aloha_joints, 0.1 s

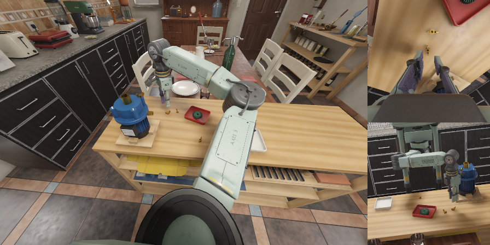R joints 29 103 -80 87 -77 101 -61, 754 145 89, -1 -1 -100, -86 -52 1, 26. Torso joints 600. Base. Head 5 47. Camera 235 7 489, 68 6 -73, 9 -100 0
[0.511, 1.792, -1.400, 1.515, -1.351, 1.760, -1.070, 0.22, 0.600, 0.000, 0.000, 0.000, 0.087, 0.817]

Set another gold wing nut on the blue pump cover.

[0.523, 1.748, -1.424, 1.551, -1.396, 1.723, -1.140, 0.22, 0.600, 0.000, 0.000, 0.000, 0.088, 0.817]
